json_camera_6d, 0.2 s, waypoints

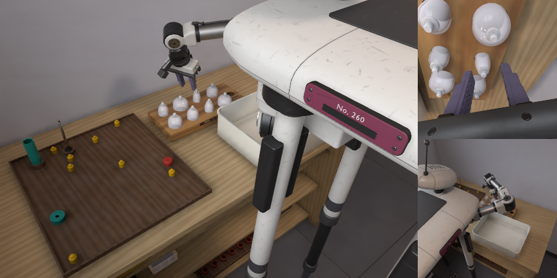R -75 -197 1236, 14 54 83, -88 -32 36, 38. Base. Camera 1528, 1 -77 -64
{"arm": {"position": [-0.075, -0.197, 1.236], "rotation": [-0.457, 0.779, -0.429, -0.878, -0.317, 0.359], "gripper": 0.038}, "base": [0.000, 0.000, 0.000]}

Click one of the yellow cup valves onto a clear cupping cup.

{"arm": {"position": [-0.116, -0.172, 1.208], "rotation": [-0.440, 0.765, -0.470, -0.890, -0.302, 0.341], "gripper": 0.038}, "base": [0.000, 0.000, 0.000]}
